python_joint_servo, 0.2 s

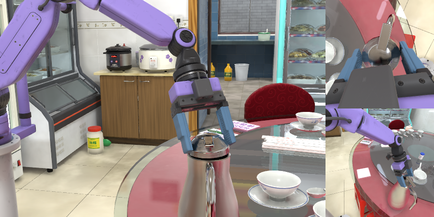R joints 47 -58 34 88 -38 50 93, 576 -105 275, 31 -42 -85, -84 -53 -4, 80. Camera 653 -822 507, -22 95 -22, 97 22 -2
arm.servo_j([0.815, -1.016, 0.586, 1.542, -0.671, 0.879, 1.623])
arm.gripper.move(0.080)

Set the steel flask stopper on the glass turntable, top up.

arm.servo_j([0.789, -0.989, 0.574, 1.503, -0.644, 0.946, 1.565])
arm.gripper.move(0.064)
